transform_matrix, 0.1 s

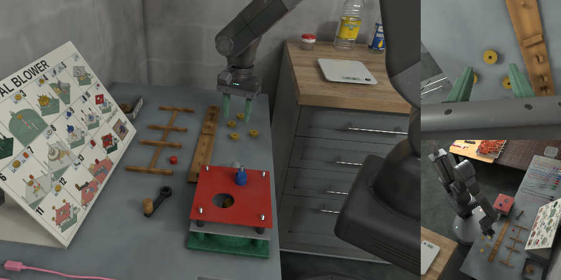R 515 -32 77, 0 1 -100, 99 17 0, 50. Base. Camera 145 662 514, 46 -70 -55, -82 -57 3
matrix: -0.166 0.986 -0.005 0.515 0.986 0.166 0.006 -0.032 0.007 -0.004 -1.000 0.077; gripper: 0.050
base: 0.000 0.000 0.000

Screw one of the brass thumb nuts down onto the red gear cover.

matrix: -0.226 0.974 -0.002 0.515 0.974 0.226 -0.002 -0.031 -0.002 -0.003 -1.000 0.043
